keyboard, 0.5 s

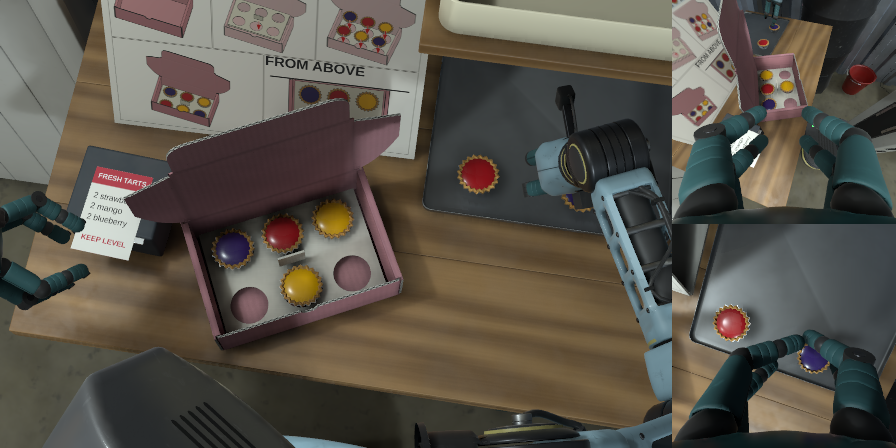R 254 1175 480, -7 95 31, 98 1 19, 0, tips 19 12 119, 19 27 131, -19 62 131, -19 -15 132. L -306 1001 317, 76 64 13, 16 0 -99, 36, tips 19 26 131, 19 -26 131, -19 -26 131, -19 26 131. Base. Camera 1255, -2 94 33, 100 2 0

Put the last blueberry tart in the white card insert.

R> d15 f3 w8 e3
